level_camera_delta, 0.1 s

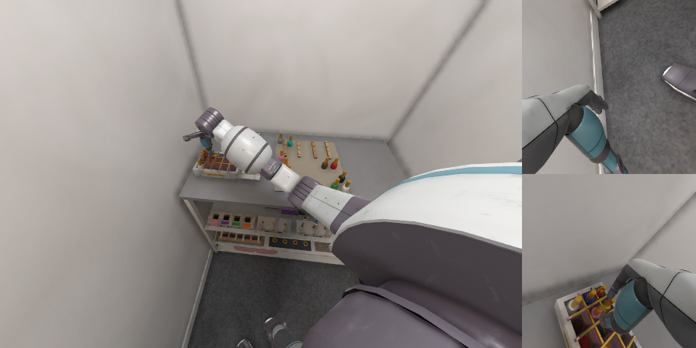R -258 573 661, -1 100 2, -46 -3 89, 18, tips 21 31 153, 23 85 155, 9 54 86. L -334 1269 -233, 4 84 -53, 37 -51 -78, 119, tips 22 14 152, 30 -130 154, 6 -130 154. Base. Head -32 49. Camera 1541, 0 75 66, 100 0 0

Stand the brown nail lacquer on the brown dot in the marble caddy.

R538485500500503500501t500500500i500500500m499501506 L500500500i500500500m500500500 B500500500 E500500
